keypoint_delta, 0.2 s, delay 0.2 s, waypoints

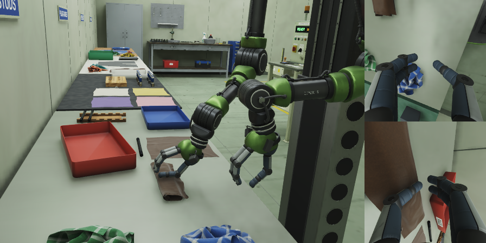R -54 455 955, -82 54 -17, -53 -84 -11, 11, tips 0 -14 146, 12 13 147, -12 14 147. L 188 394 789, -30 95 -6, 93 31 20, 31, tips 0 24 146, 12 -23 146, -12 -23 146. Base. Camera 1316, 1 29 96, 100 -4 0

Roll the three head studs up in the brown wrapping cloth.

R492502499502502500497495500t500497500i500500500m500500500 L500500501503501499495498498t500501500i500499500m500500500 B500500500
